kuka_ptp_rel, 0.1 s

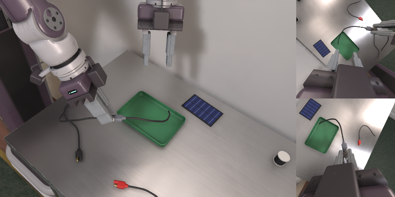R joints -17 3 88 60 -91 -1 69, 479 -61 993, 46 15 -88, 59 -79 17, 16. L joints -5 25 34 92 48 20 -94, 496 99 1057, 24 -27 -93, -80 -59 -3, 42. Torso joints 866. Camera 723 -283 1427, -35 55 -76, 79 60 7

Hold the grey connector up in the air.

R: PTP_REL {A1 0.80, A2 -0.13, A3 -0.15, A4 0.12, A5 -1.96, A6 -1.58, A7 -2.45}
R: GRIP(0.3)
L: PTP_REL {A1 -0.29, A2 -1.50, A3 3.16, A4 -1.84, A5 3.25, A6 1.10, A7 -6.20}
